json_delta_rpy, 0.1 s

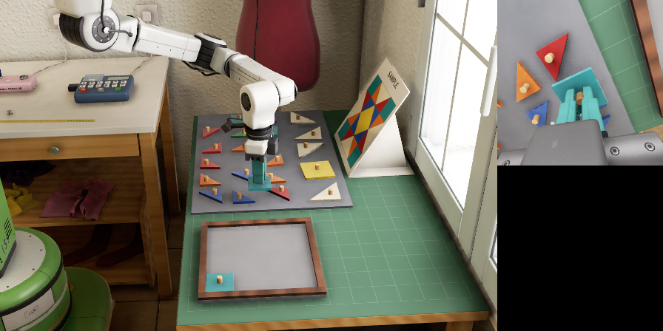R 724 -100 810, 0 0 -100, -30 -95 0, 10. Base. Camera 652 -1467 1652, 3 86 -51, 100 -5 -3

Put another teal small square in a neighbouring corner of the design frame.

{"arm": {"position": {"x": 4.4, "y": -22.9, "z": -0.6}, "grip": 0.00}}
